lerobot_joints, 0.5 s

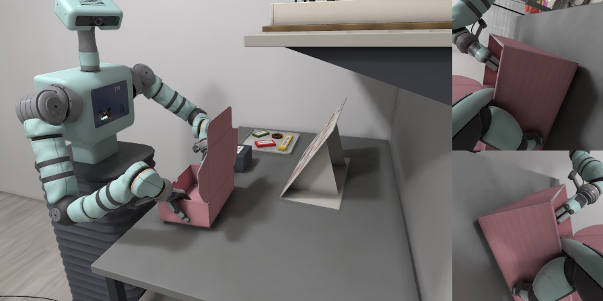R joints 19 16 4 110 85 -109 -51, 475 -195 38, 51 -1 -86, -3 100 -2, 4, tips 13 28 104, 17 45 105, 4 45 105. L joints 40 36 -48 111 59 -65 -14, 468 39 35, 51 2 -86, -4 100 -1, 4, tips 13 -28 104, 19 -45 105, 4 -45 105. Torso joints 277. Base. Camera 872 -894 578, -34 86 -39, 94 35 -3
{"right_j1.pos": 18.5, "right_j2.pos": 15.6, "right_j3.pos": 4.4, "right_j4.pos": 109.7, "right_j5.pos": 85.4, "right_j6.pos": -108.8, "right_j7.pos": -50.6, "right_grip.pos": 5, "right_thumb_x.pos": 13.0, "right_thumb_y.pos": 28.4, "right_thumb_z.pos": 103.8, "right_index_x.pos": 17.3, "right_index_y.pos": 45.1, "right_index_z.pos": 105.3, "right_middle_x.pos": 3.7, "right_middle_y.pos": 45.4, "right_middle_z.pos": 105.2, "left_j1.pos": 40.3, "left_j2.pos": 36.2, "left_j3.pos": -47.6, "left_j4.pos": 111.0, "left_j5.pos": 59.4, "left_j6.pos": -65.4, "left_j7.pos": -14.1, "left_grip.pos": 5, "left_thumb_x.pos": 13.3, "left_thumb_y.pos": -27.9, "left_thumb_z.pos": 104.1, "left_index_x.pos": 18.5, "left_index_y.pos": -44.5, "left_index_z.pos": 105.2, "left_middle_x.pos": 3.7, "left_middle_y.pos": -44.9, "left_middle_z.pos": 105.3, "t1.pos": 277.4, "forward.pos": 0.0, "left.pos": 0.0, "turn_left.pos": 0.0}

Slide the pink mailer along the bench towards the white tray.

{"right_j1.pos": 18.3, "right_j2.pos": 15.9, "right_j3.pos": 4.9, "right_j4.pos": 109.5, "right_j5.pos": 86.6, "right_j6.pos": -108.8, "right_j7.pos": -51.1, "right_grip.pos": 0, "right_thumb_x.pos": 16.8, "right_thumb_y.pos": 50.4, "right_thumb_z.pos": 94.7, "right_index_x.pos": 16.7, "right_index_y.pos": 34.8, "right_index_z.pos": 101.1, "right_middle_x.pos": 3.9, "right_middle_y.pos": 38.6, "right_middle_z.pos": 102.2, "left_j1.pos": 40.2, "left_j2.pos": 36.0, "left_j3.pos": -47.7, "left_j4.pos": 111.0, "left_j5.pos": 59.2, "left_j6.pos": -65.3, "left_j7.pos": -14.2, "left_grip.pos": 0, "left_thumb_x.pos": 14.9, "left_thumb_y.pos": -47.6, "left_thumb_z.pos": 96.4, "left_index_x.pos": 16.8, "left_index_y.pos": -32.8, "left_index_z.pos": 100.1, "left_middle_x.pos": 4.1, "left_middle_y.pos": -38.2, "left_middle_z.pos": 102.0, "t1.pos": 277.4, "forward.pos": 9.4, "left.pos": 41.2, "turn_left.pos": -1.1}
